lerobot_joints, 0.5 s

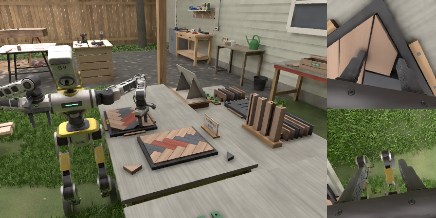R joints 122 35 -87 97 -59 107 -112, 381 -130 238, -1 0 -100, 0 -100 0, 59. L joints 74 122 -71 139 -83 93 64, 181 428 40, -8 8 -99, 70 -71 -11, 57. Torso joints 279. Base. Camera 1498 97 749, -86 31 -41, 34 94 -1
{"right_j1.pos": 122.5, "right_j2.pos": 35.0, "right_j3.pos": -86.6, "right_j4.pos": 97.4, "right_j5.pos": -59.2, "right_j6.pos": 107.3, "right_j7.pos": -112.1, "right_grip.pos": 54, "left_j1.pos": 73.6, "left_j2.pos": 121.5, "left_j3.pos": -70.6, "left_j4.pos": 139.1, "left_j5.pos": -83.1, "left_j6.pos": 92.7, "left_j7.pos": 63.6, "left_grip.pos": 52, "t1.pos": 279.0, "forward.pos": 0.0, "left.pos": 0.0, "turn_left.pos": 0.0}

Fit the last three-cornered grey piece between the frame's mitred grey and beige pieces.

{"right_j1.pos": 122.4, "right_j2.pos": 35.0, "right_j3.pos": -86.6, "right_j4.pos": 97.5, "right_j5.pos": -59.3, "right_j6.pos": 107.2, "right_j7.pos": -112.0, "right_grip.pos": 54, "left_j1.pos": 75.4, "left_j2.pos": 122.1, "left_j3.pos": -67.1, "left_j4.pos": 131.8, "left_j5.pos": -80.8, "left_j6.pos": 97.3, "left_j7.pos": 58.9, "left_grip.pos": 77, "t1.pos": 279.9, "forward.pos": 0.1, "left.pos": 0.0, "turn_left.pos": 0.0}
